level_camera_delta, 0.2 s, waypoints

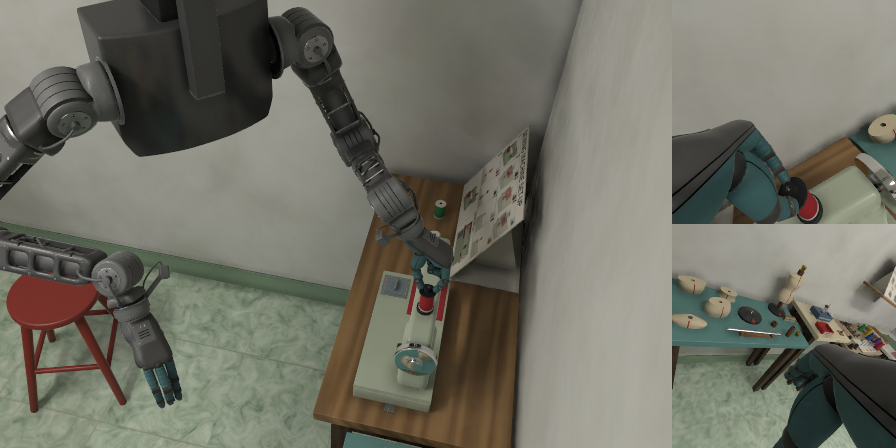R -315 1085 736, 0 100 0, 52 0 -86, 96, tips 15 -12 123, 21 106 124, 4 106 125, -13 107 122. L 216 1055 943, -2 100 -8, -97 0 24, 8, tips 14 -30 125, 16 -62 126, 7 -45 63, -10 -43 56. Base. Camera 1355, 1 68 73, 100 -2 0

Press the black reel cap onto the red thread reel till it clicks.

R500500500 L500498500500500500501t501502499i499496499m500502508r500501507 B500500500
